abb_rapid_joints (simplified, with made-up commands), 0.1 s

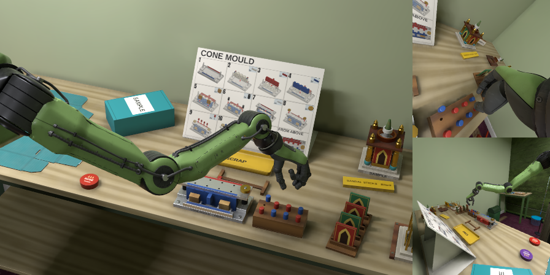R joints 38 28 61 -71 20, 626 -484 135, -10 -14 -99, 81 -58 0, 20, tips 15 29 125, 23 64 126, 6 65 125, -10 40 66. Torso joints 771. Base. Camera -489 -1147 1180, 62 54 -57, 66 -75 1
MoveAbsJ [38.5,28.1,60.8,-70.5,20.4], v10, fine, tool0;
g_MoveTo 20.1;
Set_thumb [15.4,29.2,124.6];
Set_index [23.2,63.9,125.7];
Set_middle [6.0,64.8,125.2];
Set_ring [-10.0,40.2,66.4];
Set_torso [770.8];
Set_base [0.0,0.0,0.0];

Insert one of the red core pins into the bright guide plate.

MoveAbsJ [38.6,28.2,61.6,-71.3,20.4], v150, fine, tool0;
g_MoveTo 19.9;
Set_thumb [15.2,28.7,124.6];
Set_index [23.2,63.7,125.2];
Set_middle [6.0,64.7,125.2];
Set_ring [-9.8,40.1,65.9];
Set_torso [747.8];
